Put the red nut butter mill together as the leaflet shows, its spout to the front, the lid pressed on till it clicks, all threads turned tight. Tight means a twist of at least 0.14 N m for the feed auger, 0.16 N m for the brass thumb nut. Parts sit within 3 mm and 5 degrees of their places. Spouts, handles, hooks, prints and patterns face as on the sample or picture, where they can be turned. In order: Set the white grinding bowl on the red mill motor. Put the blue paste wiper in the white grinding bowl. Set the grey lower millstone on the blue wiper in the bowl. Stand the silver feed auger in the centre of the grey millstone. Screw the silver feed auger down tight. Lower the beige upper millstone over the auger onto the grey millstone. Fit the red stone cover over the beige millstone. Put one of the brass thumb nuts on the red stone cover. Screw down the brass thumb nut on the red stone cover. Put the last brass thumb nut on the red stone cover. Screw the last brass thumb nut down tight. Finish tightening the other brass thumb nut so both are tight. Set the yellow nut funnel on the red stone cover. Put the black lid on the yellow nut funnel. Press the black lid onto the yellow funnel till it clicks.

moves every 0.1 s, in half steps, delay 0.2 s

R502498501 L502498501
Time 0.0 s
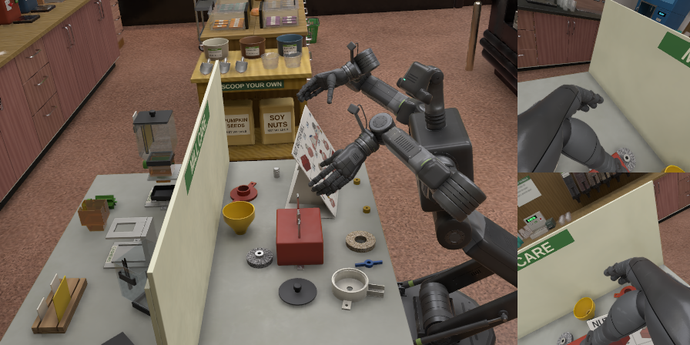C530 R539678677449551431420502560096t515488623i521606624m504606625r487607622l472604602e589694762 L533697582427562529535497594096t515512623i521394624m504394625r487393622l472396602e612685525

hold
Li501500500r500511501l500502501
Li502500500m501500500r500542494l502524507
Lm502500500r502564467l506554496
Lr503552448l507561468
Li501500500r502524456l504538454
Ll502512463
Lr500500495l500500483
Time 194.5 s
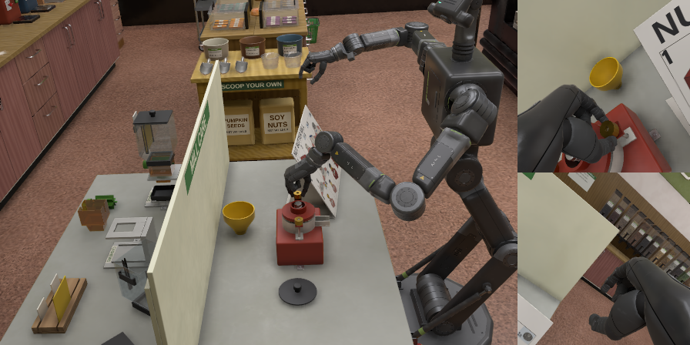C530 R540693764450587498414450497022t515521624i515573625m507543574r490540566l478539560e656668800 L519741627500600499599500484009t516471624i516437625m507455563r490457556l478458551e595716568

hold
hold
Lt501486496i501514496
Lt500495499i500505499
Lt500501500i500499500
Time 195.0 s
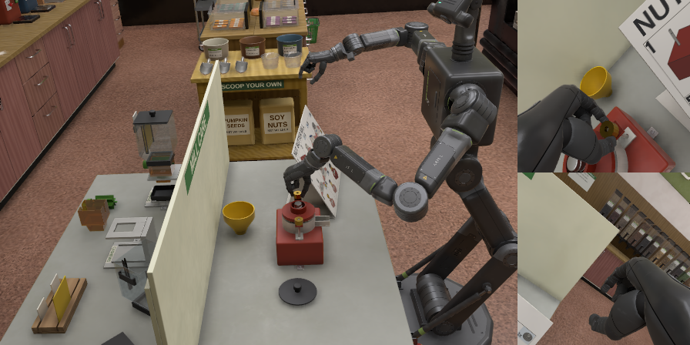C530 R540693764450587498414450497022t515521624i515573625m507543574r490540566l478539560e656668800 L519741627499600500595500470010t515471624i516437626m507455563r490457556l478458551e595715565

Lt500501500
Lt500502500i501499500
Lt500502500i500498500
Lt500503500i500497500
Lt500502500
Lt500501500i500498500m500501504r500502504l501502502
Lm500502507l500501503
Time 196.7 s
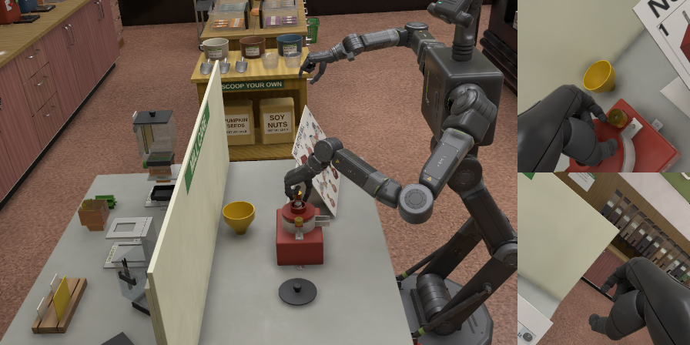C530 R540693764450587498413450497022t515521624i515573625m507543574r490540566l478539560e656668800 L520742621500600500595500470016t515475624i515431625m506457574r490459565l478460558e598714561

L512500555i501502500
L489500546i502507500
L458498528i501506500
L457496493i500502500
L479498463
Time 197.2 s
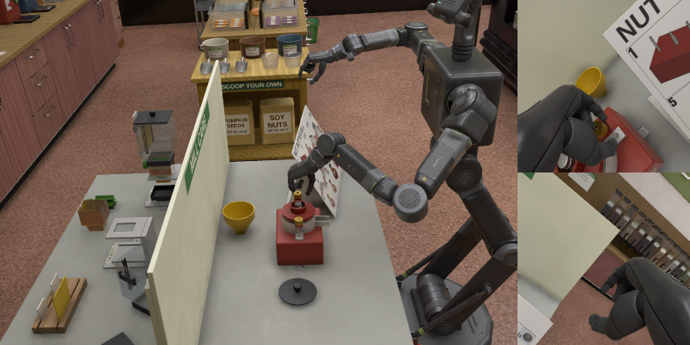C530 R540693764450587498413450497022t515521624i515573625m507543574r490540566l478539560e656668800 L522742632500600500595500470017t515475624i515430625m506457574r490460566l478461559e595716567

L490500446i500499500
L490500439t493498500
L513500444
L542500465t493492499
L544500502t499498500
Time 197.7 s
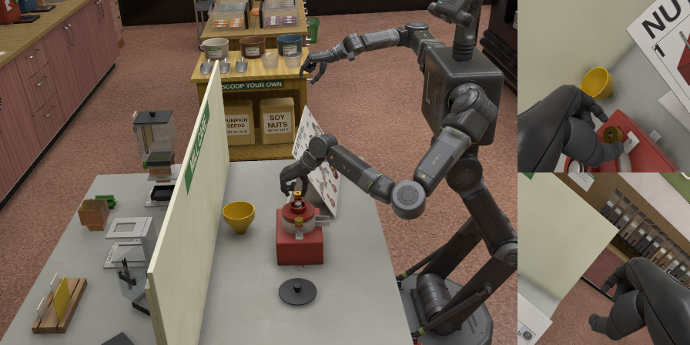C530 R541693764450586498414450497022t515521624i515573625m507543574r490540566l478539560e656667800 L516741624500600500595500470019t516478625i516431626m506457574r490460566l478461559e596714564

L523498534t501500500
L512498551
L512498555
L489500546i501508499
L458498528i500507499
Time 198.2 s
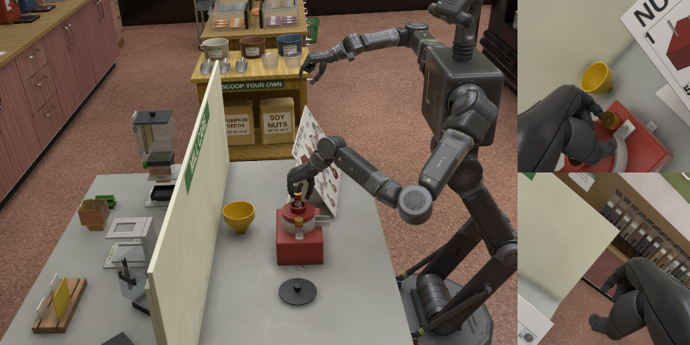C530 R540693763450587498413450497022t515521624i515573625m507543574r490540566l478539560e656668800 L522741628500600500595500470019t515475624i514425626m506457574r490460566l478461559e596716566

L458498494i500502500
L478498464
L490498446i500499500
L489500440t493499500
L512500445t490495499e523490458
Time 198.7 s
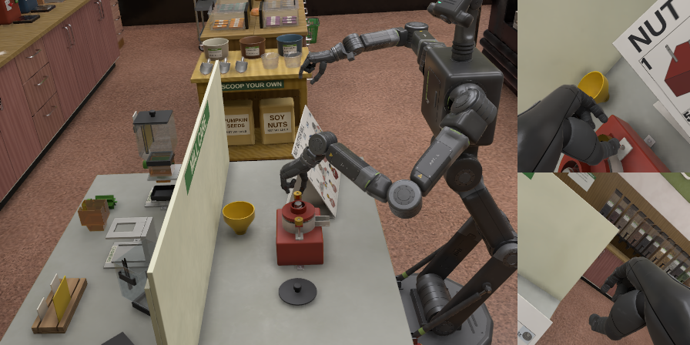C530 R540693764450587498413450497022t515521624i515573625m507543574r490540566l478539560e656667800 L517741631501600500595499470017t521476625i515432626m506457574r490460566l478461559e593715569

L542500465t493492499
L545500501t499498500
L524498532t501500500
L512498551t502501500
L511498557
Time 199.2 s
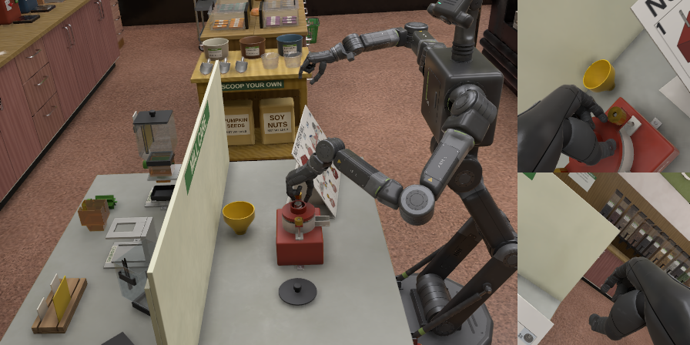C530 R540693763450587498414450497022t515521624i515573625m507543574r490540566l478539560e656668800 L522741623500600500595500470015t513474624i515431625m506457574r490460566l478461559e598715562

L488500547i502508499
L458498528
L457498493i500502500
L481500464i499500500
L491500444
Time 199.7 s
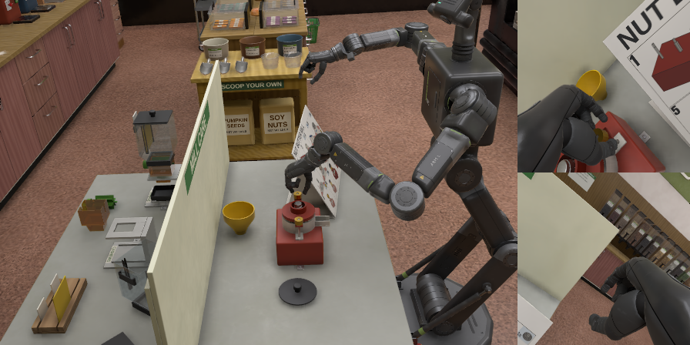C530 R540693764450587498414450497022t515521624i515573625m507543574r490540566l478539560e656668800 L519741633500600500595500470016t515475624i516432625m506457574r490460566l478461560e593716569

L490500439
L512500445t490494499
L542500468t494493499
L544500502t499498500
L521498533t501500500
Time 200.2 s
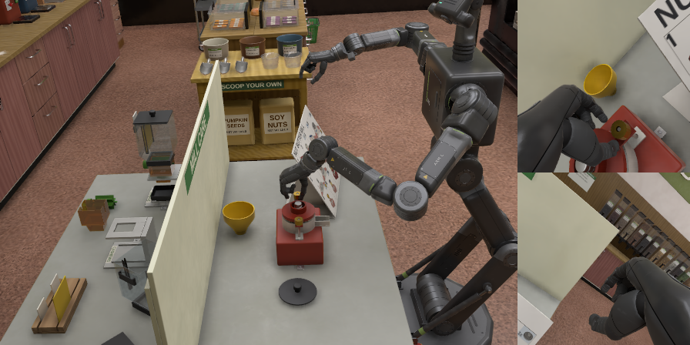C530 R541693764450587498414450497022t515521624i515573625m507543574r490540566l478539560e656668800 L517741623500600500595500470017t515476625i515432625m506457574r490460566l478461560e596714564

L512498551t502501500
L512498555
L489500546i502507499
L458498528i501507499
L458498494i500502500
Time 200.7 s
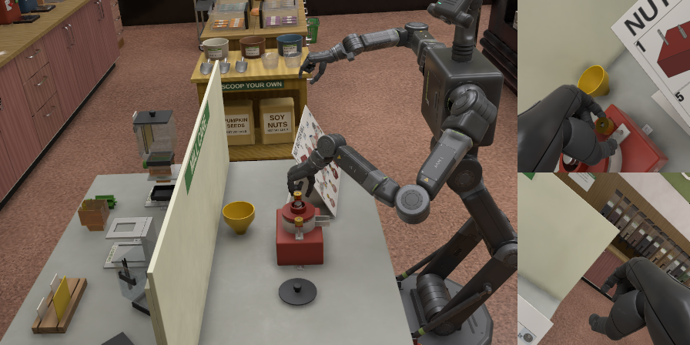C530 R540693764450587498413450497022t515521624i515573625m507543574r490540566l478539560e656668800 L523742629500600500595500470018t515475624i514427626m506457574r490460566l478461560e596716566

L481498464
L490498446i500499500
L489500440t493499500
L510500444
L542500465t493493499e536496456
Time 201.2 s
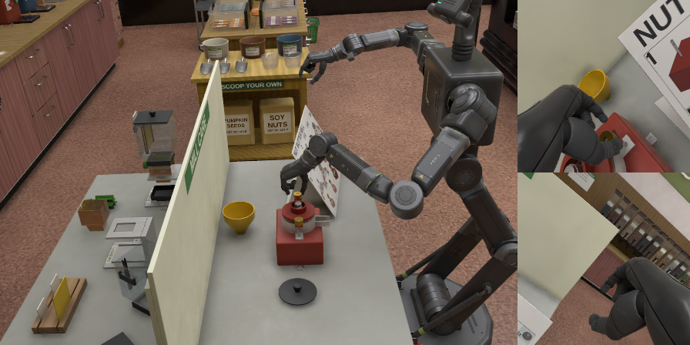C530 R540693764450587498414450497022t515521624i515573625m507543574r490540566l478539560e656668800 L517741629501600500595499469021t523480625i515432625m506457574r490460566l478461560e593715568

L544500502t499498499
L524498532t501500500
L512498551
L512498555
L488500547t501500500i502508499
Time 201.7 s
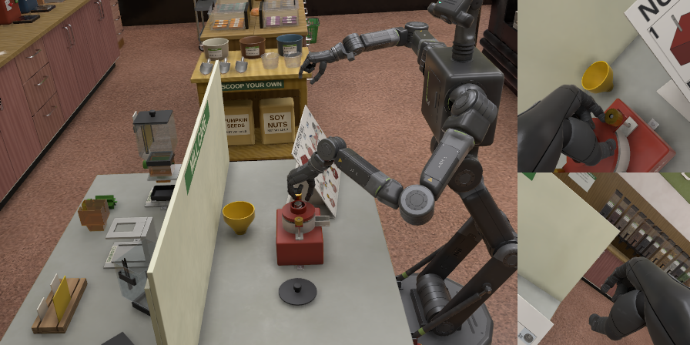C530 R540693763450587498414450497022t515521624i515573625m507543574r490540566l478539560e656667800 L522741623500600500596500470016t513474624i514430625m506457574r490460566l478461560e598715562

L458498528
L458498494i500501500
L479498463
L490498446
L490500439t493499500
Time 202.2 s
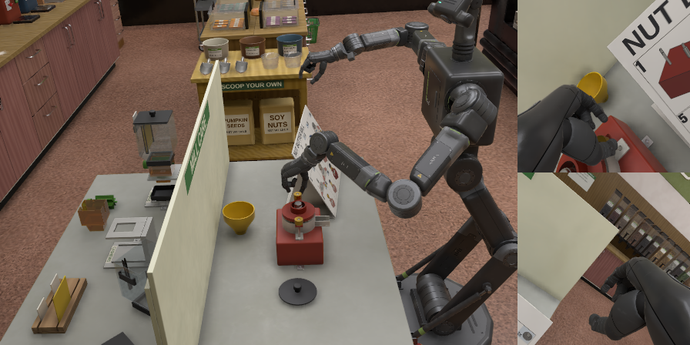C530 R540693764450587498413450497022t515521624i515573625m507543574r490540566l478539560e656667800 L517741632501600500595499470017t518476624i516432625m506457574r490460566l478461560e593715569

L512500445t490494499
L542500465t493493499
L544500502t499498499
L523498534t501500500
L512498551
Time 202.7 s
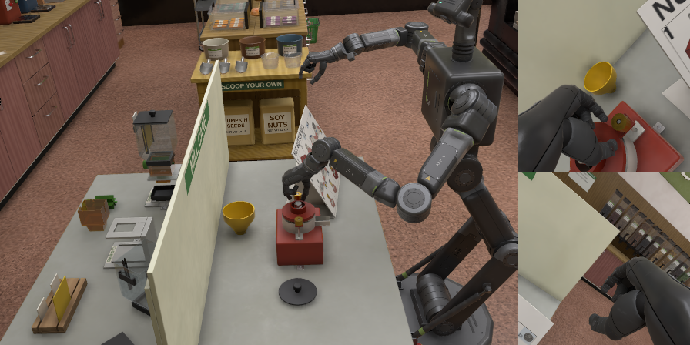C530 R540693763450587498414450497022t515521624i515573625m507543574r490540566l478539560e656667800 L519742621500600500595500470016t514475624i515431625m506457574r490460566l478461560e598714562

L515498555
L505500544i502507499
L489498524i502509499
L479498489i500502500
L482502465
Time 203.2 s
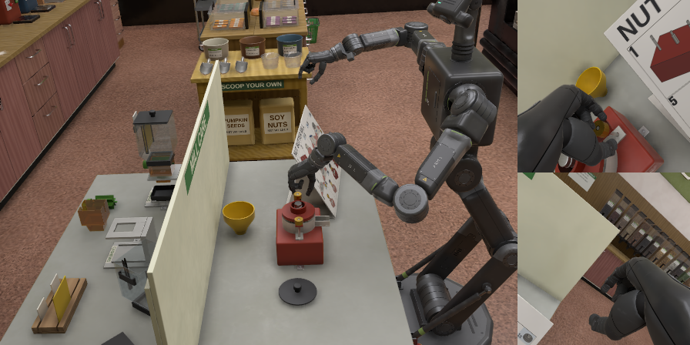C530 R540693764450587498413450497022t515521624i515573625m507543574r490540566l478539560e656667800 L523742631500600500595500470017t514475624i515430625m506457574r490460566l478461560e596717567

L490502465
hold
L501498498
hold
hold
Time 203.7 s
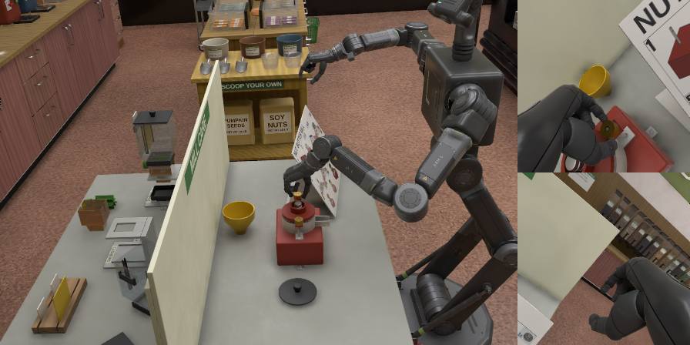C530 R540693763450587498414450497022t515521624i515573625m507543574r490540566l478539560e656667800 L519742627500600500595500470016t514475624i515432625m506457574r490460566l478461560e596716566

hold
L495496478
L493494462
L509496461
L527498480e519494471
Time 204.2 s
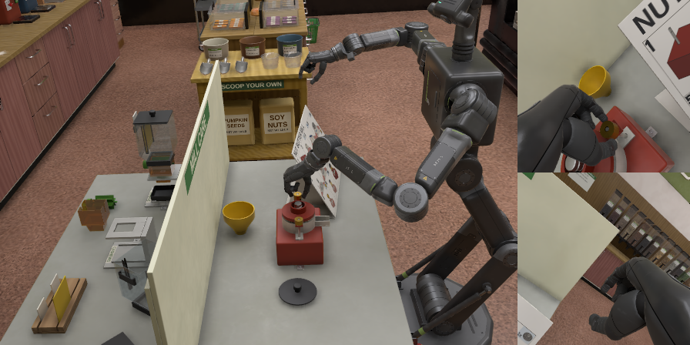C530 R540693764450587498414450497022t515521624i515573625m507543574r490540566l478539560e656667800 L519742626500600500595500470016t514475624i515432625m506457574r490460566l478461560e596715565

L527498510
L514498538
L509500551
L511500560
L488500559
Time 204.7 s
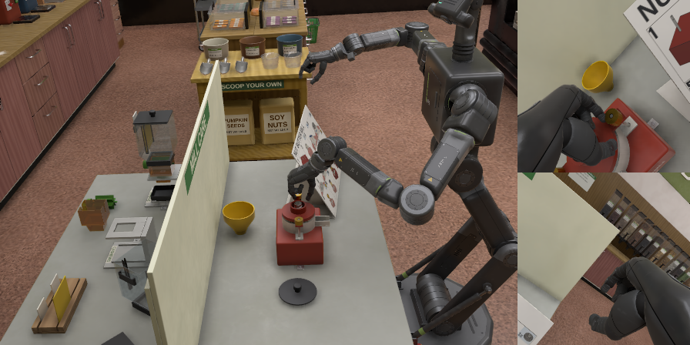C530 R540693763450587498414450497022t515521624i515573625m507543574r490540566l478539560e656668800 L522741623500600499596500471017t514475624i514431625m506457574r490460566l478461560e598715562

L463498543i502508499
L461494498
L482498462i500501500
L490500441
L490500439
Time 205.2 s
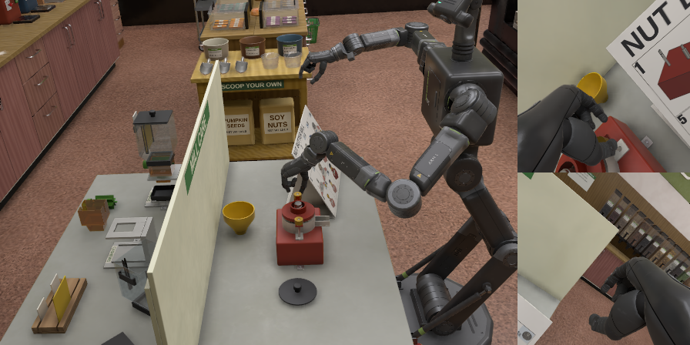C530 R540693765450587498414450497022t515521624i515573625m507543574r490540566l478539560e656668800 L517741632501600500595499470016t517475624i516432625m506457574r490460566l478461560e593715569

L499500447t490502501i499500500
L512500460t484503501
L517502485t478505502
L515504503t475508502
L511504505t473511502
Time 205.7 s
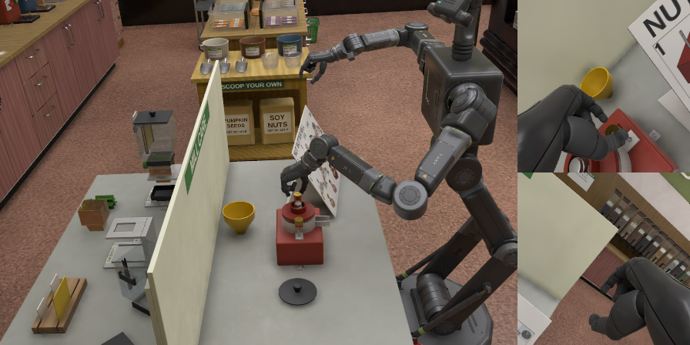C530 R541693765450587498414450497022t515521624i515573625m507543574r490540566l478539560e656668800 L517741627500600501595500470011t536470623i515432625m506457574r490460566l478461560e595715565

Lt475512501
Lt485503498
Lt502498500
Lt509496500
hold
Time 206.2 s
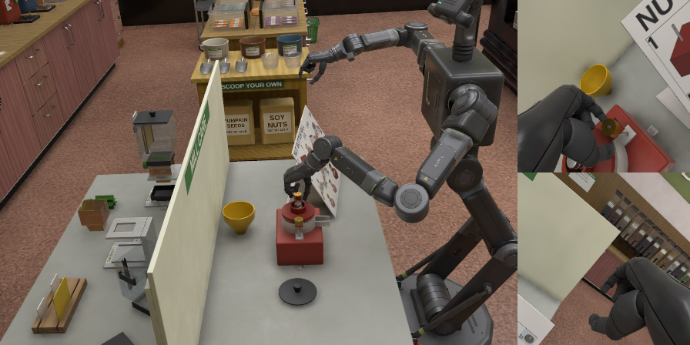C530 R540693763450587498414450497022t515521624i515573625m507543574r490540566l478539560e656668800 L519742626500600500596500470020t505479624i515432625m506457574r490460566l478461560e596715565

hold
L502500501t502499500
hold
hold
hold
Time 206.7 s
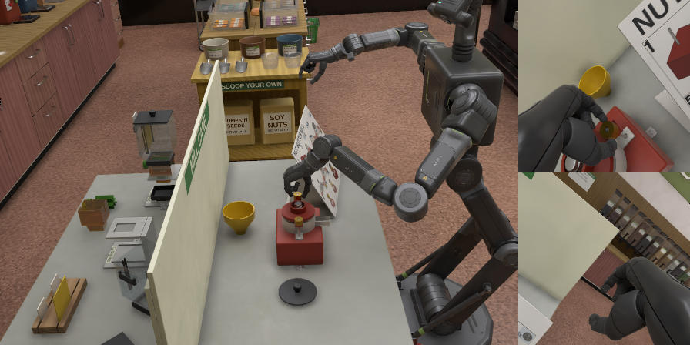C530 R540693764450587498413450497022t515521624i515573625m507543574r490540566l478539560e656668800 L519742628500600500595500470016t514475624i515432625m506457574r490460566l478461560e595715566

Lt500498500i500503500
Lt500496500i500505500
Lt500496500i500505500
Lt500501500i500506500
Lt501494498i501507498r500500499
Lt502480494i503520493m500500498r500500497l501499498
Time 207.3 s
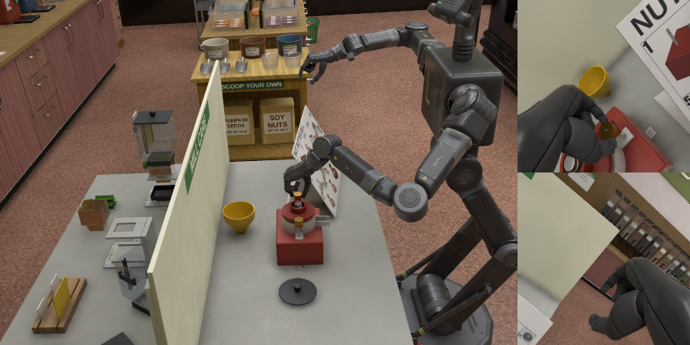C530 R540693764450587498414450497022t515521624i515573625m507543574r490540566l478539560e656668800 L519742628500600500595500470012t515473624i515435626m506457574r490460566l478461560e595716566

L501498498t504467487i506531485m500500497
Lt504465485i506533483m500500497r500500497l501499497
L501496498500504500500t504465485i507533484m500500497r500500497
L499496497500516500500t503472490i504526489m500500497r500500497l501500498
L499496497500530500500t502479493i503520492m500500497r500500497l500500498
L499496497502538501500t501484495i502515495m500500497r500500497l500500498
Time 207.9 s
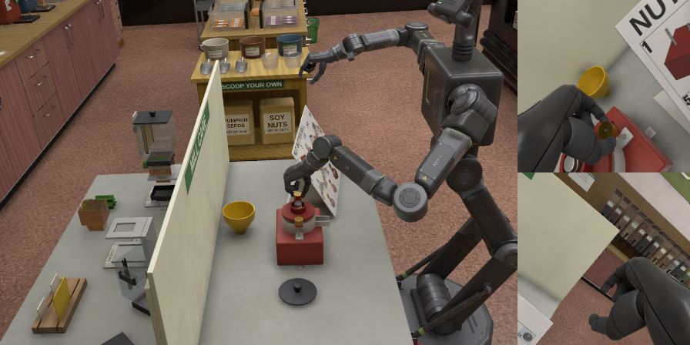C530 R540693764450587498414450497022t515521624i515573625m507543574r490540566l478539560e656668800 L519742628501600500595499468009t515471624i516437625m506457570r490460562l479460556e595716566

L501498498502540501500m500500497l500500498
L501498498502540501500m500500497r500499497l500499498
L501496498500540500500t498483495m500500497l500499498
L502496501500540500500t497480494i504520493l500499498
L502498501500540500500t496477492i504523491m500499498r500499499
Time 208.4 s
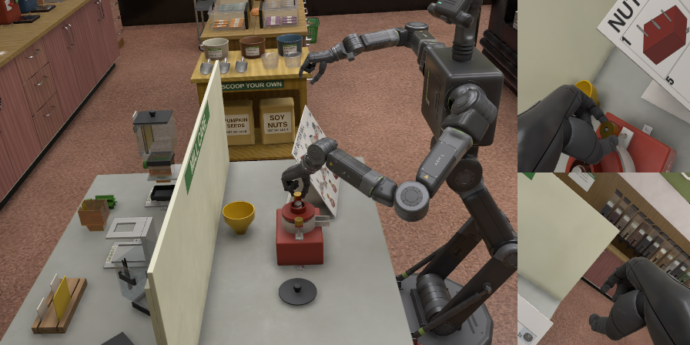C530 R540693764450587498414450497022t515521624i515573625m507543574r490540566l478539560e656668800 L519742628500600500577500436009t520471624i515437625m506456565r490459558l478459553e595712563

L502498501500540500500t495474490i505526489l500499499
L502496501500538500500t495471488i506529486m500499499r500499499
L503496502501530498500t494468486i506532484r500499499
L503496502503520499500i507533483
L504496501502516501500t493468485r499499499
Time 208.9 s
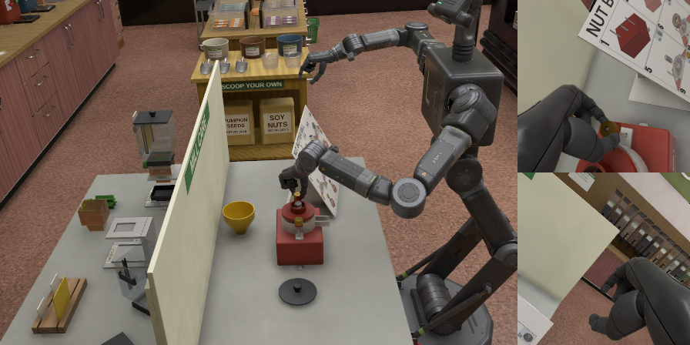C530 R540693764450587498413450497022t515521624i515573625m507543574r490540566l478539560e656668800 L519742627500600500553499415008t523469624i515438625m507455563r490458556l478458551e592709563

L504496501500514500500t492468485
L503496502500514500500
L503496502500514500500
L503496502500516500500t491468486i507534483
L503496502500516500500
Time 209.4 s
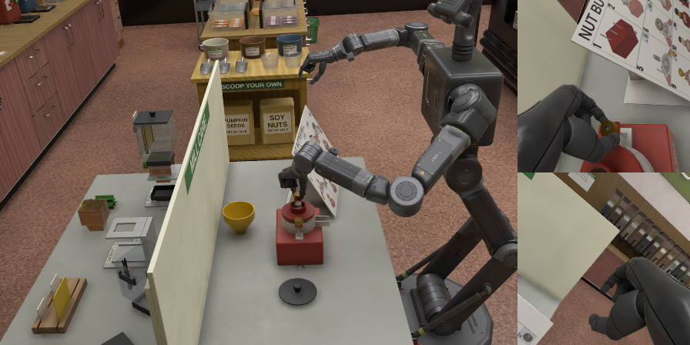C530 R540693764450587498413450497022t515521624i515573625m507543574r490540566l478539560e656668800 L519742627500600500544500410008t523469623i515438625m507455563r489457556l478458551e591709564

L504496501500514500500t490468485i507534482
L504496501500514500500
L503498499500498500500t489468485
hold
hold
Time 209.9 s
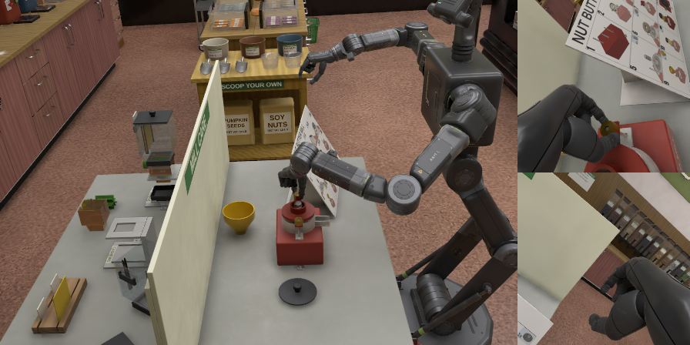C530 R540693764450587498413450497022t515521624i515573625m507543574r490540566l478539560e656668800 L519742628500600500534500406008t522469624i515438625m507455563r489457556l478458551e590708565

Lt489468485
hold
Lt495476491i505527488
Lt496491498i502510497
Lt500501500i500499500
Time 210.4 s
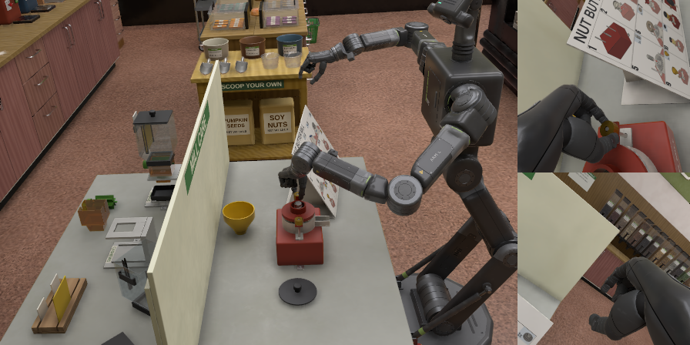C530 R540693764450587498413450497022t515521624i515573625m507543574r490540566l478539560e656668800 L519742628500600500538500407008t521469624i515438625m507455563r489457556l478458551e590709565

Lt499501500
Lt499501500i500498500
L501498498t499501500i500498500
Lt498505500i500495500m500500502r500501501l500501501
Lt495506500i500495500r501503503l500500503
Lt494505500m500502507r500502506l500501504
Lt495501500m500502508r500501504l501502506
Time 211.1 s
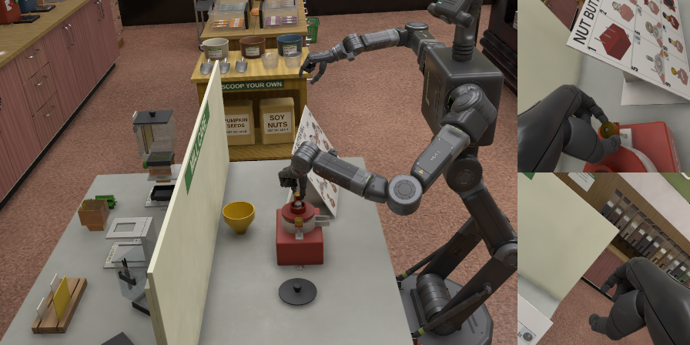C530 R540693764450587498414450497022t515521624i515573625m507543574r490540566l478539560e656668800 L519742628500600500537500407014t522473624i515433625m507455563r489458556l478458551e590709565

Lm500501507r500500503
Lm500500502r500499504l501501502
Lm500500502l500500502
Lm500499502r500499503
Lr500500502
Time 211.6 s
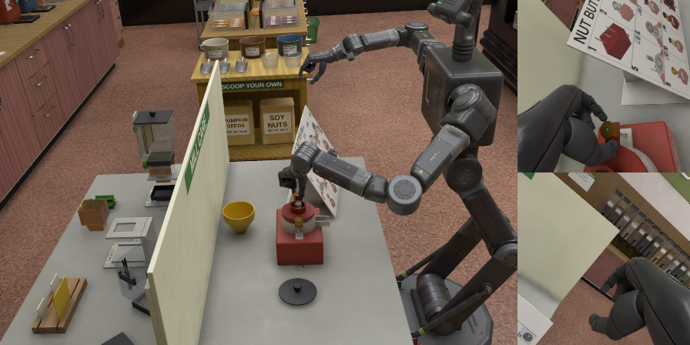C530 R540693764450587498414450497022t515521624i515573625m507543574r490540566l478539560e656668800 L519742628500600500537500407019t515477624i515429625m507457572r490460562l478460558e590709565

Ll501500501
hold
hold
L502498494
Ll500501500
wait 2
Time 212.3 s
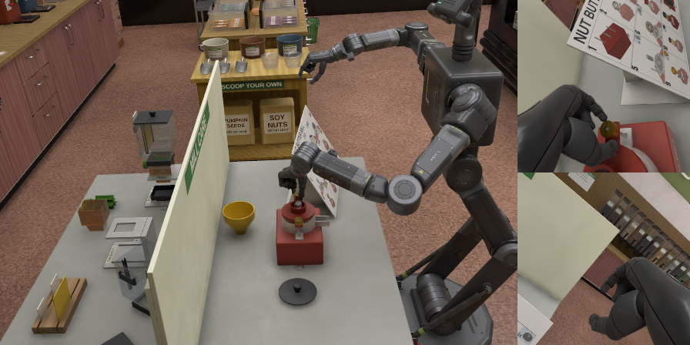C530 R540693764450587498414450497022t515521624i515573625m507543574r490540566l478539560e656668800 L519742627500600500537500407019t515477624i515429625m507456574r490459566l479460560e590708565

L501492498t500498500i500502500
L502482497t500495499i500505499
L502468489500494500500t500499500i500501500
L500458478500488500500t500494499i501505499
L498450456500476500500t501488497i502511497m500500497r500500497l501499498
L496448433500462500500t500499500i500501500m499500500r500501500l501500500
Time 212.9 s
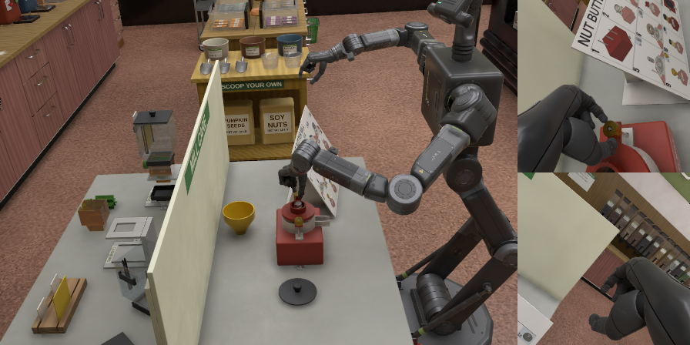C530 R540693764450587498413450497022t515521624i515573625m507543574r490540566l478539560e656668800 L519739627500600500539500408014t515474624i515432625m507456574r490459566l479461560e590707564

L494458410500448500500t500506501i499495501r500500501
L493472397500440500500t499509502m500500502r500500502l500500501
L493492390500438500500i499496501
L491508392500438500500
L492526402500444500500
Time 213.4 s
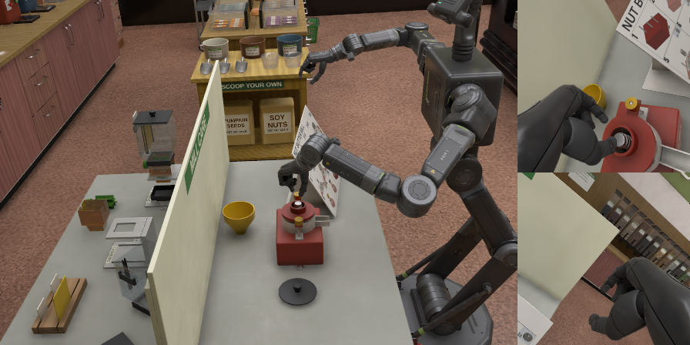C530 R540693764450587498414450497022t515521624i515573625m507543574r490540566l478539560e656668800 L518729609500600500569500427014t515474624i516433625m506456574r490460566l479461559e597703553

L494538417500452500500
L496546440500466500500
L498548466500480500500
L500538486500490500500
L503524495
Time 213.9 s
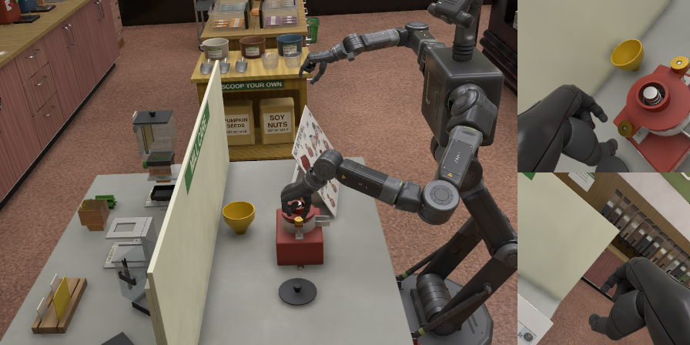C530 R540693764450587498414450497022t515521624i515573625m507543574r490540566l478539560e656668800 L516735586500600500594500465017t515475624i515431625m506456574r490460566l479461560e607703545

L520510499
L534502503
L530500520
L514498540
L509498551
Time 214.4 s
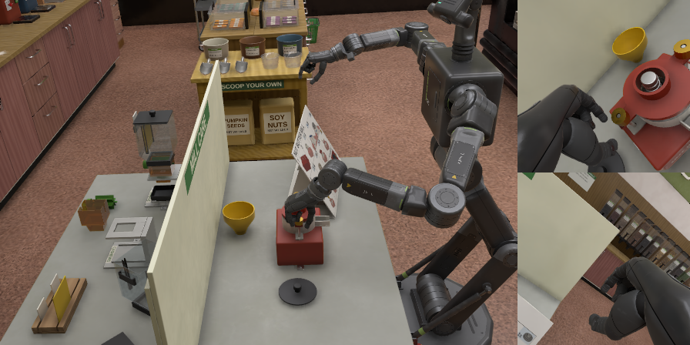C530 R540693764450587498414450497022t515521624i515573625m507543574r490540566l478539560e656668800 L520741585500600500595500469017t515476624i515431625m506456574r490460566l479461560e612704543

L508500560i501502500
L486500558i502507499
L459498538i502510499
L461494498i500503499
L481500464i499500500
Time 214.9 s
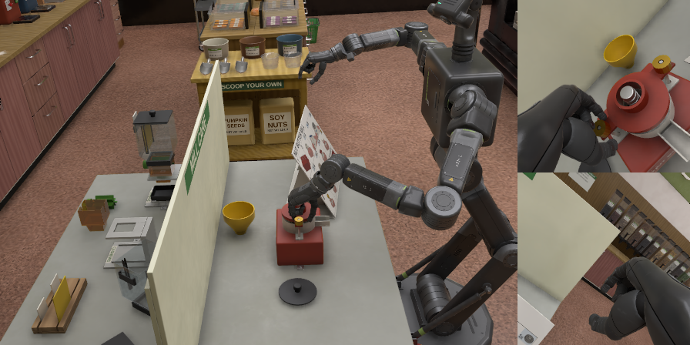C530 R540693763450587498413450497022t515521624i515573625m507543574r490540566l478539560e656668800 L520742595500600500595500469018t515476624i515430626m506456574r490460566l479461560e609707547

L489500443t499499500
L490500439t493499500i500499500
L499500447t490500500
L511500462t484497500
L518504502t487494499
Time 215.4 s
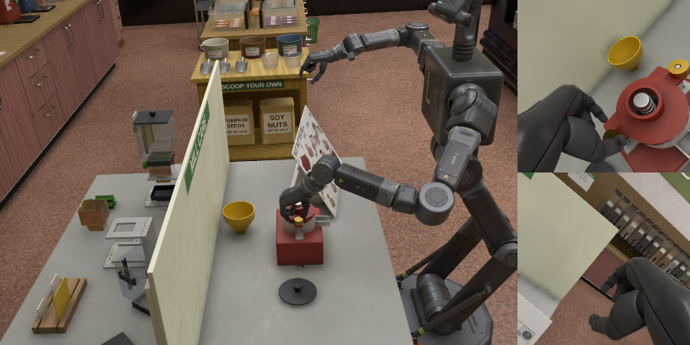C530 R541693765450586498414450497022t515521624i515573625m507543574r490540566l478539560e656668800 L514741592501600501595500468019t531478624i515432625m507456574r490460566l479461560e606706548

L518504531t496498500
L513500532t500499500
hold
Lt502501500
hold
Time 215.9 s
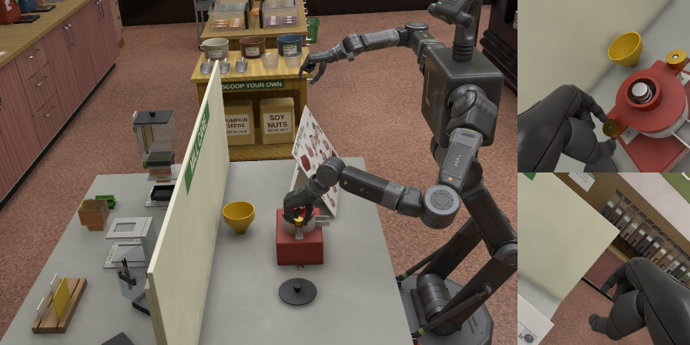C530 R540693763450587498414450497022t515521624i515573625m507543574r490540566l478539560e656668800 L517742590500600500595500469015t513474624i515432625m506456574r490460566l479461560e608707546

hold
hold
Lt500497500i500501500
Lt500495500i500503500
Lt500495500
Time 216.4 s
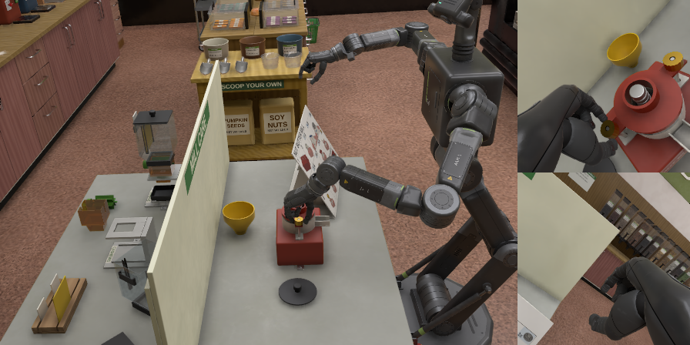C530 R540693764450587498414450497022t515521624i515573625m507543574r490540566l478539560e656668800 L518742591500600500595500469016t515475624i515432625m506456574r490460566l479461560e608707546

Lt500495500i500504500
Lt500501500i500504500
Lt500494498i500505499
Lt501482494i502516495m500500497r500500497l500500498
Lt503471489i504526489
L500498500500502500500t504468487i505529487m500500497r500500497l501500497
L500498500500516500500i506529487m500500497r500500497
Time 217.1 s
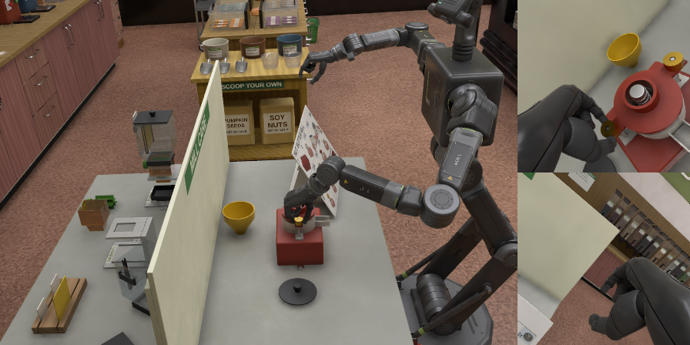C530 R540693764450587498414450497022t515521624i515573625m507543574r490540566l478539560e656668800 L518742591500600500595500469010t515471624i515436625m507456573r490460566l479461559e608707546

L502498501500530500500t503476491i504522491m500500497r500500497l501499497
L501498503500538500500t502483495i502516495m500500497r500500497
L501498503500540500500m500500497r500500497l500500498
L502498504500542500500t500480493i504520493m500500497l500500498
L502498504502542501500t499476491i504524491m500500497r500499497l500500498
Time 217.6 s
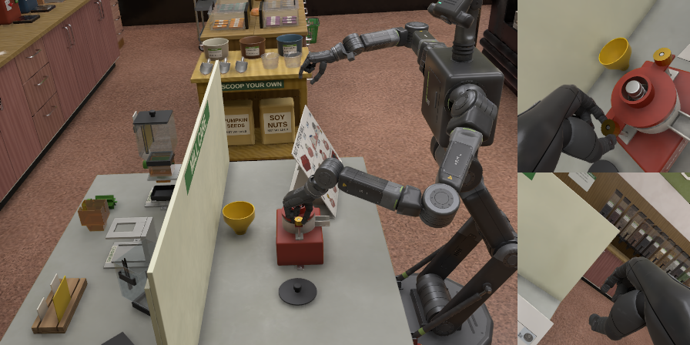C530 R540693763450587498414450497022t515521624i515573625m507543574r490540566l478539560e656668800 L518742590500600500589500454008t517469624i515436625m507456569r490460561l479460555e608705546

L502498504502542501500t499473489i505528488m500500497l500499498
L502498504500540500500t500470487i506530486
L505498503500540500500t500467485i507533484m500499498r500499499l500499499
L505498503501540498500l500499499
L505498503501532498500r499499499
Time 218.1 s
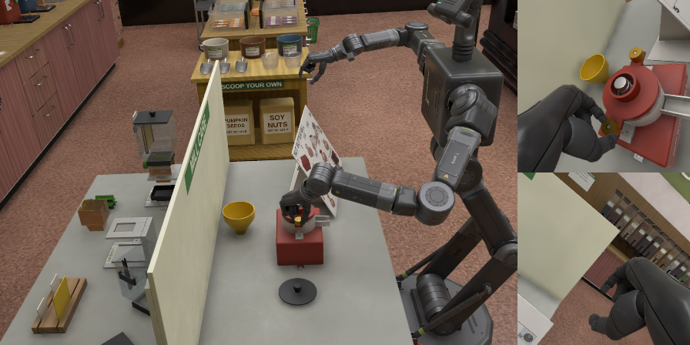C530 R540693763450587498413450497022t515521624i515573625m507543574r490540566l478539560e656668800 L517742590500600500567500426007t518468624i515436625m507456564r490459557l479459552e604704548

L507498504500522500500r499499499
L507498504500516500500
L507498504500514500500t499468485
L507498504499514497500
L508498503499516497500
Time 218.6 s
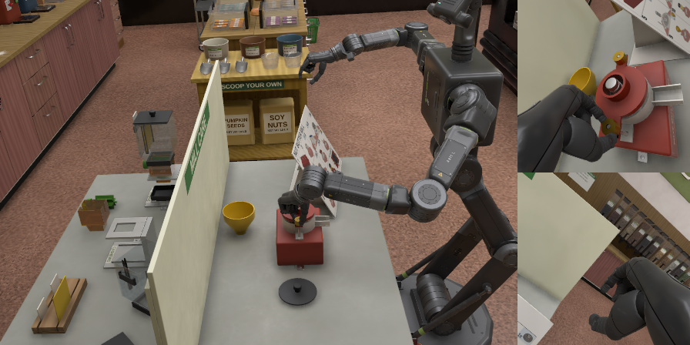C530 R540693763450587498413450497022t515521624i515573625m507543574r490540566l478539560e656668800 L517742591499600500547501412007t518467624i515436625m507455563r490458556l478458551e600704551

L508498503500516500500
L508498503500516500500
L508498503500514500500
L506498502499514497500
L508498503499516497500t499469486r500499500
